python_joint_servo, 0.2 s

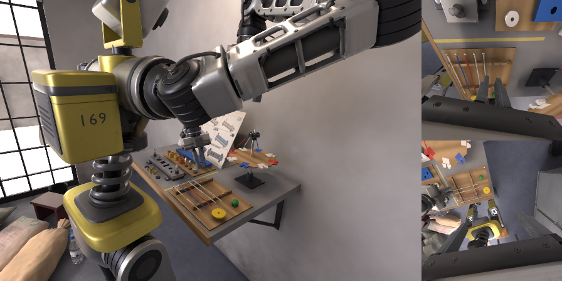R joints 133 54 -96 124 -43 100 83, 258 -179 395, -17 3 -98, -16 -99 0, 110. L joints 83 36 -109 118 -104 52 153, 335 37 90, -1 -35 -94, 92 -36 12, 14. Torso joints 466. Base. Camera -196 -496 454, 70 64 -32, 68 -73 3
right.servo_j([2.315, 0.935, -1.672, 2.167, -0.745, 1.754, 1.451])
right.gripper.move(0.110)
left.servo_j([1.457, 0.620, -1.910, 2.067, -1.816, 0.913, 2.666])
left.gripper.move(0.014)
torso.move(0.466)
base.move(0.000, 0.000, 0.000)

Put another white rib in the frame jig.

left.servo_j([1.379, 0.595, -1.930, 2.036, -1.862, 0.895, 2.893])
